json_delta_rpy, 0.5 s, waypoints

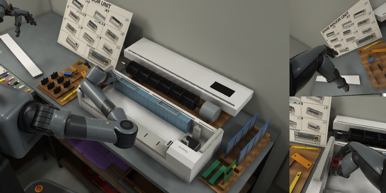R 545 -177 101, 16 44 -88, 89 -46 -6, 17, tips 16 23 123, 25 68 125, 6 45 64, -13 42 57. L 525 245 325, 1 0 -100, -100 1 -1, 96, tips 17 13 122, 29 -106 123, 6 -107 125, -18 -107 121. Base. Camera -474 -869 1165, 66 30 -69, 41 -91 0

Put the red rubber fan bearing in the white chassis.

{"right": {"position": {"x": -0.1, "y": 0.6, "z": -10.7}, "grip": 0.02, "thumb": {"thumb_x": 2.3, "thumb_y": 14.9, "thumb_z": -3.2}, "index": {"index_x": -0.9, "index_y": -13.5, "index_z": -3.8}, "middle": {"middle_x": 0.0, "middle_y": 0.1, "middle_z": 0.0}, "ring": {"ring_x": 0.1, "ring_y": 0.0, "ring_z": -0.1}}, "left": {"position": {"x": 0.0, "y": -0.1, "z": 0.0}, "thumb": {"thumb_x": -0.1, "thumb_y": -0.1, "thumb_z": 0.0}, "index": {"index_x": 0.0, "index_y": 0.1, "index_z": 0.0}, "middle": {"middle_x": 0.0, "middle_y": 0.1, "middle_z": 0.0}}}
